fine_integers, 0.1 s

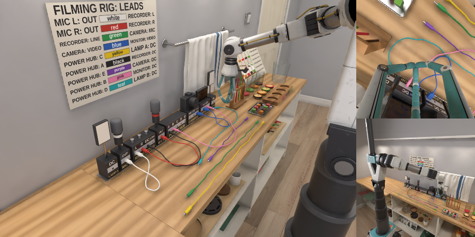R 532 -555 91, 1 -1 -100, -6 100 -1, 1, tips 0 -7 200, 6 3 200, -6 4 200. Base. Camera 48 555 600, 52 -72 -46, -81 -59 0
53178,-55523,9136,-931,31309,-148,107,0,-707,19962,621,306,19986,-580,356,19973,0,0,0

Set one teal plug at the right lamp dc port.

51700,-52426,8971,5208,30968,-49,56,0,-618,19934,585,292,19976,-474,248,19909,-12,-2,0
